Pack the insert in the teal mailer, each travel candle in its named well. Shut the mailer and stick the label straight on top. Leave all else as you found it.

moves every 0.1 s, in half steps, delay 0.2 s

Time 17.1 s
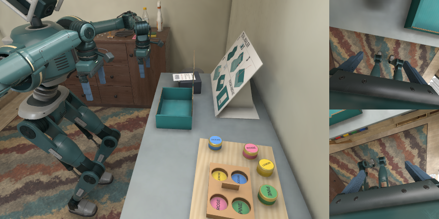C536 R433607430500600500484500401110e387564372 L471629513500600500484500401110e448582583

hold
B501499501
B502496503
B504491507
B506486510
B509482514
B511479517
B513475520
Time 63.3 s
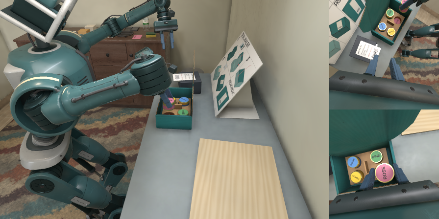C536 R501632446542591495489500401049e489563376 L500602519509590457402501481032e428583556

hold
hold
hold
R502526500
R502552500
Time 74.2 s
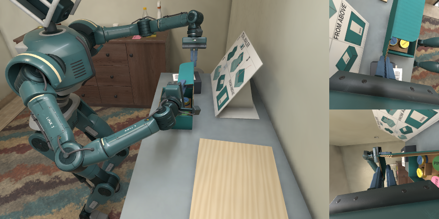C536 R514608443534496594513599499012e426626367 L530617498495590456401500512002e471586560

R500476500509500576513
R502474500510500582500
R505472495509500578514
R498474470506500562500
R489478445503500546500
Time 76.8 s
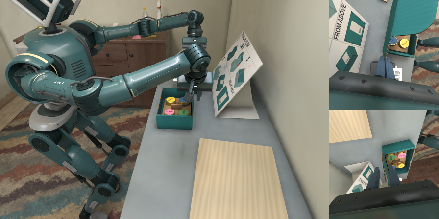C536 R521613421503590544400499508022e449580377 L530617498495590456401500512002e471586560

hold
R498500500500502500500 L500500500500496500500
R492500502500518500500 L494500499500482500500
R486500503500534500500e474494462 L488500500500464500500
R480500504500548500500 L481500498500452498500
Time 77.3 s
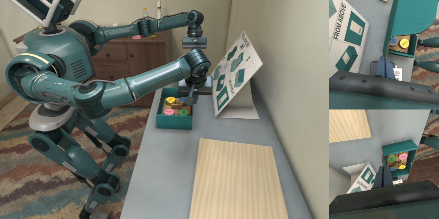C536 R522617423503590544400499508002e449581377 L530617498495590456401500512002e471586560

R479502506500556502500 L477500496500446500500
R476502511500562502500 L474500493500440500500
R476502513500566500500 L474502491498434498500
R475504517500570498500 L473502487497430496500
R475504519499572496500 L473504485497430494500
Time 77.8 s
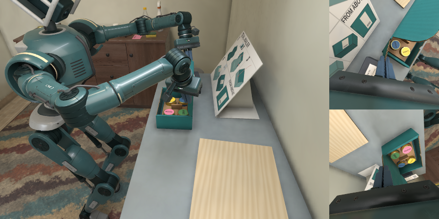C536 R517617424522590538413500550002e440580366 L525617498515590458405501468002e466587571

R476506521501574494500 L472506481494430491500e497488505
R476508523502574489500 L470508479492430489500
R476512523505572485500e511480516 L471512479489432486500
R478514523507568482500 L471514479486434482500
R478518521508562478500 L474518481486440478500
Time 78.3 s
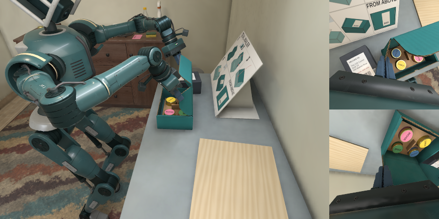C536 R510617430548586517460504592002e436576363 L517617493544586474443505418002e464585575

R477520519509556472500 L474522483483448475500
R476526515508542468500 L476526490484460471500
R477528509506528466500 L475530497486474468500
R478530502501516463500 L476532501489486465500
R480532500497508464500 L476534505493494465500e498534500
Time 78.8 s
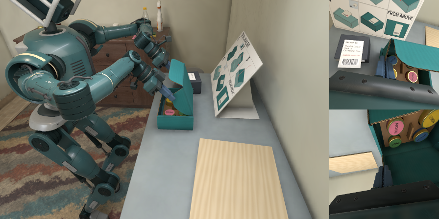C536 R504622436572570493510500600002e441576368 L510621488572569493490500401002e468589567

R484530499498504468500 L483532505494496469500e498530498
R486526501499504472500e522478530 L485530507495498473500
R489524504500502478500e533416563 L489526506496498478500
R493518503499502482500e536382589 L493522505497498484500
R497510494498502488514e522406581 L496516503498498490500
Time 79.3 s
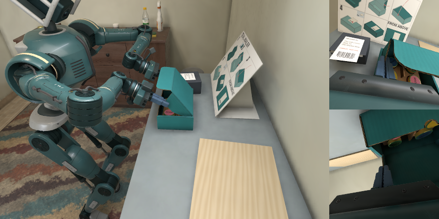C536 R498629438590543489514495599002e446582372 L505628488590542493494496400002e468597565

R500504492e508450541 L498510502
Re500486512
hold
R486496503
R462486505
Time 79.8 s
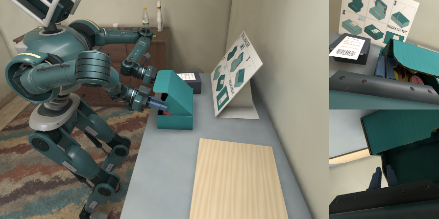C536 R497631437593534488514495599016e450563387 L503631488594533493494496400002e468600564

R451480489498508502500
R459482455495522507500e488484488
R485474436495522517500
R514454438500506533500
R532438457504486544500e383448392
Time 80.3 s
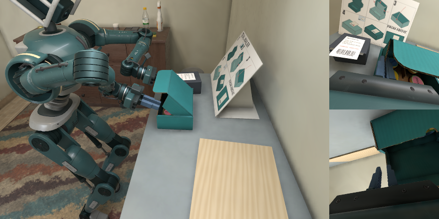C536 R489628434591536481521497598016e449562386 L503631488594533493494496400002e468601564

R538428476506470550500e381468403
R535434501503456548506
R523450524499444545500
R510466539494436542509
R501476545491434538500
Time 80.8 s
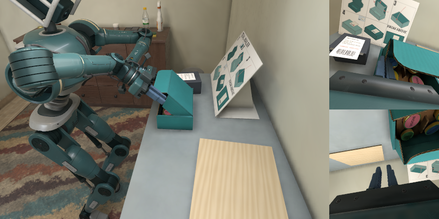C536 R496613424574567493507503600018e424551364 L503631488594533493494496400002e468601565

R497480547489434537506
R495486550487432537500
R494494554485432536509
R495504558482432534500
R496512564479432530510e573504573
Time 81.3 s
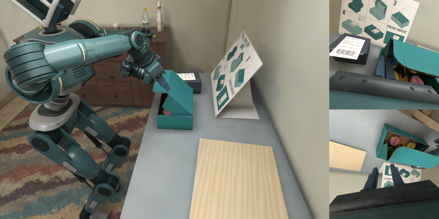C536 R497607434546587518456504590033e426550366 L503631488594533493494496400002e468601564

R497520568479432529500e574506587
R499524569479434527511e572512598
R501526567478436525500
R499522559480442520506
R499518545485454517500
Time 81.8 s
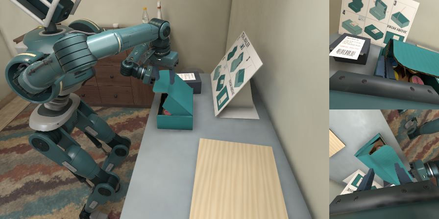C536 R496610451502599516410495542061e445552387 L503631489594533493494496400002e468601564

R499510529490470512500
R500504512
hold
hold
R499518496 L500504502498500502514
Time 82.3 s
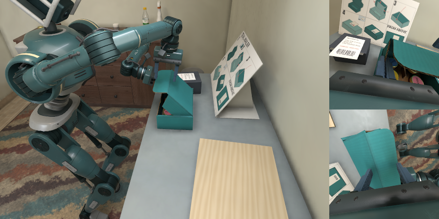C536 R496613462485599502402485510067e454556405 L503631489594533493494496400002e468601564

R497534494 L496504503
R497528496 L476496505
L457488510501498504500
L457482533502488508500e500494500
L479480557504478509520e496488519
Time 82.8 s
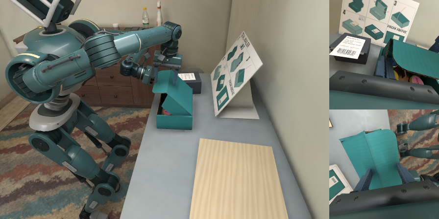C536 R495618461485599502402485510067e454558403 L502631489594533494495496400002e468601565

L512490573504488522500e470476565
L539498576501502536512e445464604
L558504568495516548500e427454616
L569506550492526554512e431454593
R499510494497498496500 L586504532489520559500e463460548
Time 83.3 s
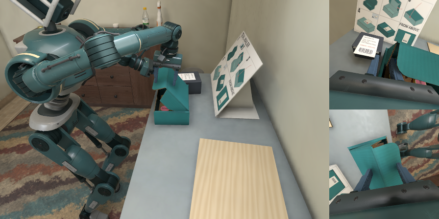C536 R495618461486599502402485510067e454558403 L499628502587549501502499400032e462596576

R495518495497498494500 L597500516488512563513
R493524495497496494500 L605498506492502563500
R486530501497494496500 L602498490493498560518
R480534504498492498500 L593502478497492560500
R477536509498490500500 L580508460501492555500
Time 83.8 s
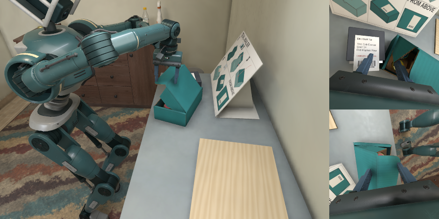C536 R497616460491600503401490513070e453556402 L515631506555581480483488402060e456589585

R476540511499486504506 L565514449506492552521
R476538513500486508500 L546520444508492543500
R495512505502496498500 L525514438505496534500
R493506503501496496500 L518512448501498528500
R496504503499498496500 L516516448499500527500
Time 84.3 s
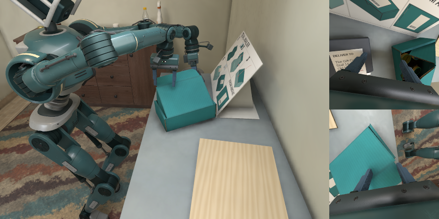C536 R495620461495600500401495511067e453556400 L534634496508596473488474404095e472589558

R498506500499500496500 L508532435496502521500
R496508503501498494500 L493548422492500514500
R496508503500498492500 L483552422493500507500
R496508501498500492500 L481546436494500501500
R498508500498500492500 L478532459496500499500
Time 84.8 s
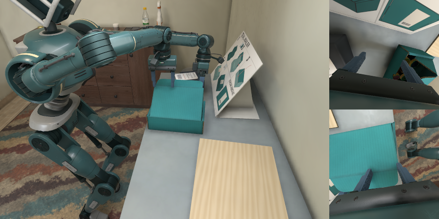C536 R494621461500600500401500510067e452555399 L535641480487595470493469405098e475591530

R498508500498500492497 L473518479e501512535
R500510500499500486500e491486496 L478506492498500500500
R504512497498500478500
R506516497496500470500
R509520496495502462493
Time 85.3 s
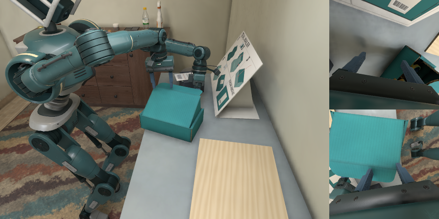C536 R493623461509600499401509510064e450553398 L530648470487594467493466406098e475595530

R512520498496502456500
R512520498496500456494
R511522496494500456500
R511520496494500458496
R510516498495500464500
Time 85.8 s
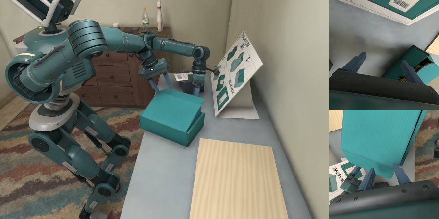C536 R495627461541591496409541509051e447547398 L529648470486593467493466406098e475595531

R508512500497500472500
R508508498499500484500
R506504499
hold
hold
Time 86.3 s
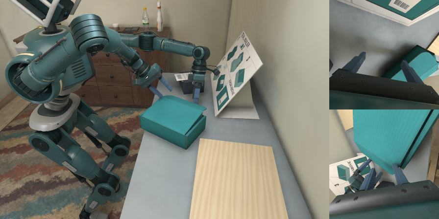C536 R497630461564576494424565507047e447545404 L530648470487593467494466406098e475595531

R502472500500502498500 L503476507
R498446502502506500503 L509450515
R484444513509522502500e482468510 L511424514
R470462526517538505503e492476530 L503414507502502500493
R463482538524548506500e502490542 L494408501511510494500
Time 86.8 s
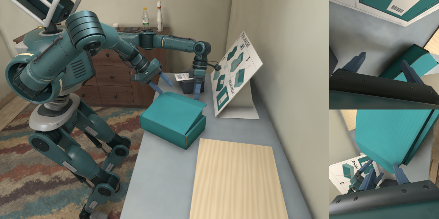C536 R497624461564576493425565511050e446543402 L531641472487593467493466406098e475593531

R461496540527552505500e507500546 L484416499522520488484
R459504539528554507500e509504547 L478444500531528482500
R457506539526556507505 L480476504535532479488
R457506541526556507500 L484494503531528482500
R457506543527554505503 L488498502524520487500
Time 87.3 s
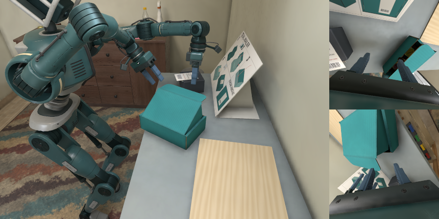C536 R487620471555582483437553557056e446540412 L528622473493599485476484404072e475580528

R459506543527554505500 L492498502513512491500
R457506543528554507503
R457506543528554507500
R457504543528554507503
R457504543528554507500 L500502498
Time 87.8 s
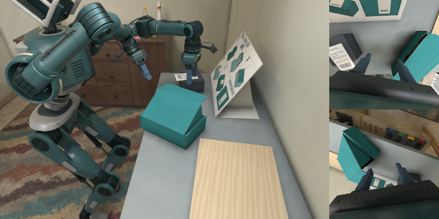C536 R477622481542589480468535588063e447542423 L526621473501600500463500407070e474577527

R458506545525554505500
R460506545525554505500
R461504542525550505504
R468502533522542506500
R476502525515530505500
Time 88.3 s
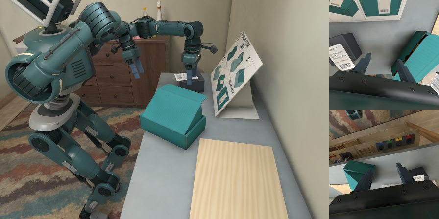C536 R464623493527595486519509598070e448543430 L526621473500600499463500407070e474577527

R489502514509516502500
hold
hold
R500500500500500500500
hold
R498502500 L501498504502500502500
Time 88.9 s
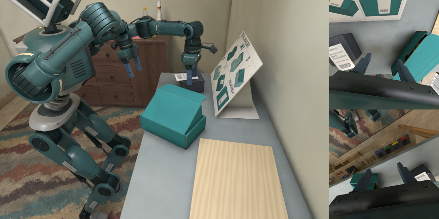C536 R460623498522597491537500593070e447544432 L526621473500600499463500407070e474577527

R492516510501496504500 L498490519503496507500
R485530519503494507500 L495482538505494513500
R477544531504492511500 L495474556506492519500
R474550534504490511500 L494470562506490521500
R476546531504492511500 L493472556508492519500
R482534524504494509500 L494478544507494515500
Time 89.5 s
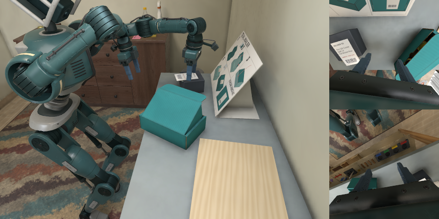C536 R457629501518598493534500594070e449547435 L525618480491600503466500406070e474576528

R491518514 L496488523504496509500
L498496509
R500500500
hold
B500499499
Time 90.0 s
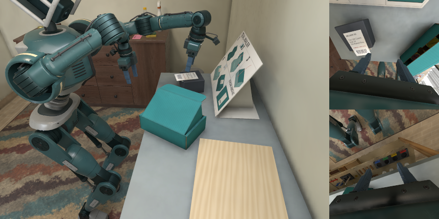C536 R453636507512599496529500596070e451553439 L524613489480598506471500404070e474574528

B504496491
B509490475
B515482457
B520476443
B523472435
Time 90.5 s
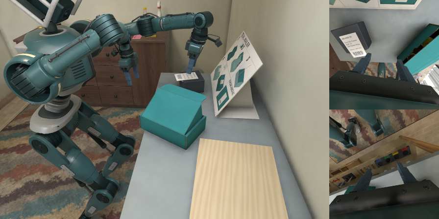C536 R456636500512599495534500594070e451553435 L526613480481598506467500406070e477574523

B524470432
B523471434
B520476442
B515482455
B509489472
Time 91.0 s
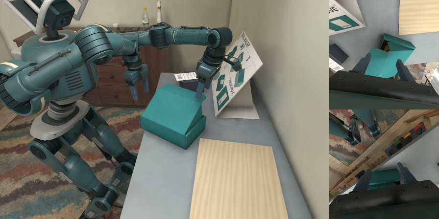C536 R469636465510599493555500584070e449553403 L532613429483598511446500416070e493574484

hold
hold
hold
hold
hold
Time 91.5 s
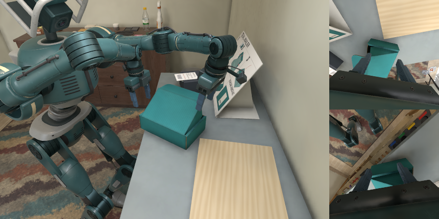C536 R470636455510599493560500580070e445553392 L531613415483598512440500420070e497574468

hold
L500500500
hold
hold
hold
R505522501 L501530502
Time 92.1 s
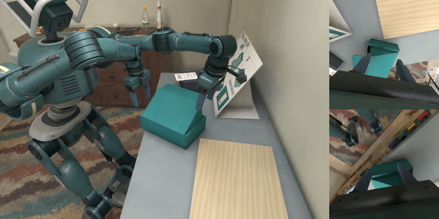C536 R470636455510599493560500580070e445553392 L531613415483598512440500420070e497574468

R512542500 L503562501
R514554501 L504588502
R512548500 L504594502
R505530501 L499594503
L497588502
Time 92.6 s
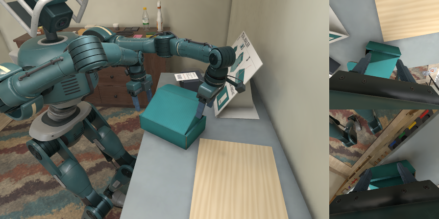C536 R472643455510599492560500580070e447557393 L531624415483598512440500420070e499580470

L497578502e503534510
R502500499 L497564502
R505500497 L496538505
R509502495 L492516507
R509504492 L491504508
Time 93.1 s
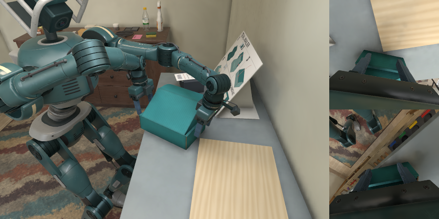C536 R473647455510599493560500580070e448559394 L530646415483598512440500420070e500591472

R508504493500498500500 L490502506
R500502493500496500500 L495502508500496500500
R493500492500492500500 L500500512500490500500
R486500492500486500500 L502500520500486500500
R482500490500482500500 L502500527501482502500
